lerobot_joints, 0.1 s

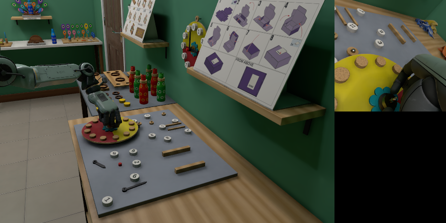R joints 9 5 78 -37 -84 93, 483 -184 50, -1 1 -100, -14 -99 -1, 16, tips 23 31 128, 23 80 131, 8 53 82, -13 50 73. Torso joints 826. Base. Camera -303 -932 610, 79 45 -42, 51 -86 2
{"j1.pos": 8.7, "j2.pos": 5.1, "j3.pos": 77.9, "j4.pos": -36.7, "j5.pos": -84.5, "j6.pos": 93.5, "grip.pos": 14, "thumb_x.pos": 22.6, "thumb_y.pos": 31.3, "thumb_z.pos": 128.2, "index_x.pos": 23.3, "index_y.pos": 80.5, "index_z.pos": 130.7, "middle_x.pos": 8.2, "middle_y.pos": 52.6, "middle_z.pos": 81.8, "ring_x.pos": -13.2, "ring_y.pos": 49.5, "ring_z.pos": 72.6, "t1.pos": 826.2, "forward.pos": 0.0, "left.pos": 0.0, "turn_left.pos": 0.0}

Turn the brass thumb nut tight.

{"j1.pos": 10.6, "j2.pos": -0.8, "j3.pos": 84.7, "j4.pos": -36.1, "j5.pos": -72.2, "j6.pos": 75.8, "grip.pos": 14, "thumb_x.pos": 22.6, "thumb_y.pos": 31.7, "thumb_z.pos": 128.2, "index_x.pos": 23.3, "index_y.pos": 80.6, "index_z.pos": 130.6, "middle_x.pos": 8.2, "middle_y.pos": 52.7, "middle_z.pos": 87.2, "ring_x.pos": -13.2, "ring_y.pos": 48.5, "ring_z.pos": 78.6, "t1.pos": 826.3, "forward.pos": 0.0, "left.pos": 0.0, "turn_left.pos": 0.0}
